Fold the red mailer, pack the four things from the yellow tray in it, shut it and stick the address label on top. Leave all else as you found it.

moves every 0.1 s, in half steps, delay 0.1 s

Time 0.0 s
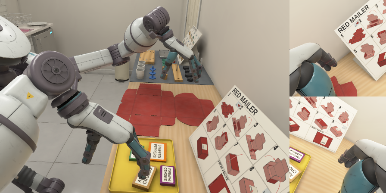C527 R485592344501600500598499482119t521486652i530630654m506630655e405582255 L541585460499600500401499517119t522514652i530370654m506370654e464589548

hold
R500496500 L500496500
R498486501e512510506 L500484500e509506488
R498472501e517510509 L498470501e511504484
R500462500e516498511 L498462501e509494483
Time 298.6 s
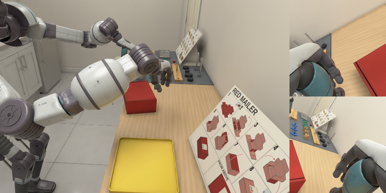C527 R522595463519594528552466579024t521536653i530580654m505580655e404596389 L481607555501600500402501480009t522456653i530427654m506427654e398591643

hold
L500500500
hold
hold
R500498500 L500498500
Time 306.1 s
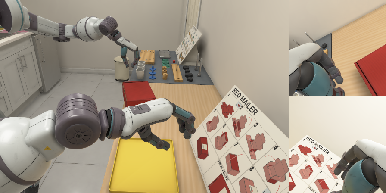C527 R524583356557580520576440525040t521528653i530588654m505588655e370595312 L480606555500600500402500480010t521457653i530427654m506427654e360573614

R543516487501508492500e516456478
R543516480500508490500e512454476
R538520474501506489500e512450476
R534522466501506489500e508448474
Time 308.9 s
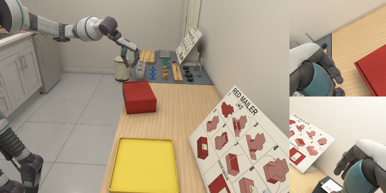C527 R508611283562574526568433528040t521528653i530588654m505588655e360543286 L480606555500600500402500480010t521457653i530427654m506427654e360573614

hold
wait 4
R523528500506498485500e536532518
R546556500512498470500e573574540
R555572503513500467500
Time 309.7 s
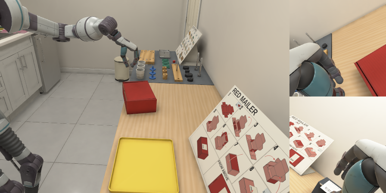C527 R511614283567569529563427527040t521528653i530588654m505588655e363545288 L480606555500600500402500480010t521457653i530427654m506427654e360573614

R556564500513502467500
R548552503511502474500
R540530507506500485500
R536508505
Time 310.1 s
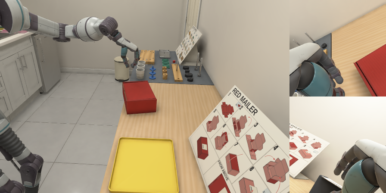C527 R523626284579552534548414520040t521528653i530588654m505588655e382566301 L480606554500600500402500480010t521457653i530427654m506427654e360573614

R537504502499502498500
R531506501
R518504501
hold
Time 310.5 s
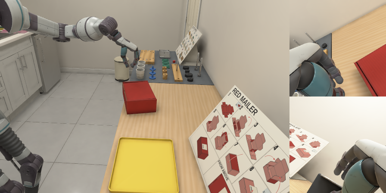C527 R529627284579550534546414520040t521528653i530588654m505588655e394573313 L480606555500600500402500480010t521457653i530427654m506427654e360573614

hold
hold
hold
R501500502
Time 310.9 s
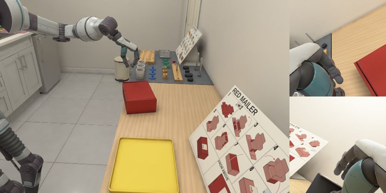C527 R529627284580550534546414519040t521528653i530588654m505588655e395573314 L480606554500600500402500480010t521457653i530427654m506427654e360573614

L503502500
hold
hold
hold
Rt500504500i500498500m500496500
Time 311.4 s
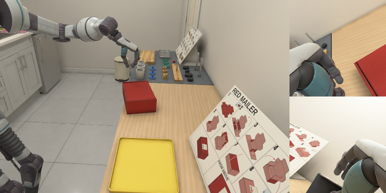C527 R530627284580550534546414519040t521528653i530588654m505588655e395573313 L480606555500600500402500480010t521457653i530427654m506427654e360573614

Rt500506500i500495500m500494500
Rt500506500m500494500
Rt500505500i500495500m500494500
Rt500504500i500495500m500494500
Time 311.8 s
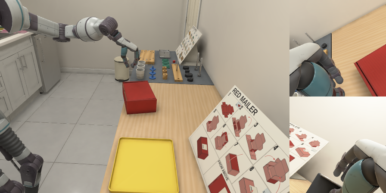C527 R530627284580550534546414519029t522533653i530583654m505582655e395573313 L480606555500600500402500480010t521457653i530427654m506427654e360573614

Rt500504500i500495500m500494500
Rt500505500i500495500m500494499
Rt500505500i500495500m500494499
Rt500505500i500495500m500494500
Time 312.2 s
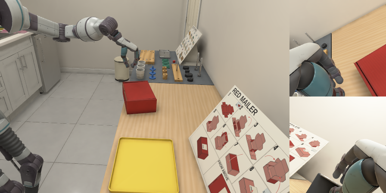C527 R530627284580550534546414519017t522539653i530577655m505574655e395573313 L480606555500600500402500480010t521457653i530427654m506427654e360573614

Rt500505500i500495500m500495500
Rt500505500i500495500m500495500
Rt500505500i500495500m500494500
Rt499505500i500495500m500499500
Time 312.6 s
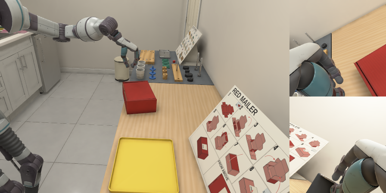C527 R530627284580550534546414519006t522544654i530571655m505569655e395573313 L480606555500600500402500480010t521457653i530427654m506427654e360573614

Rt499505500i500495500
Rt500502499i500498499m501497498 L502500499
Rt501507497i500495498m501494498
Rt502513495i499491496m501492497
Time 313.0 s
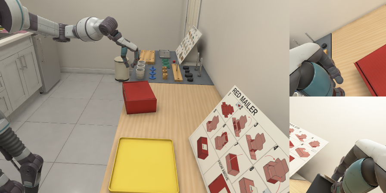C527 R530626284580550534546413519002t521547654i530569655m506568655e395573313 L480606554500600500402500480010t521457653i530427654m506427654e360573614

Rt502515495i499489496m500492497
hold
Ri500489496
hold
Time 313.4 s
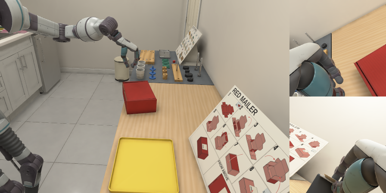C527 R530626284580550534546413519000t522549653i529568655m505567655e395573313 L480606555500600500402500480010t521457653i530427654m506427654e360573614

hold
R500478500
R500450500
R499430498
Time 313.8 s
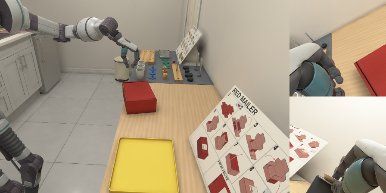C527 R530624284580550533546414519000t522549653i530566654m505564654e393572311 L481606554500600500402500480010t521457653i530427654m506427654e360573614

R496422498t501518494
R496422501500500500500i499493497m501495498e466444458
R497424510e462444461
R492444542502500499500e448456459
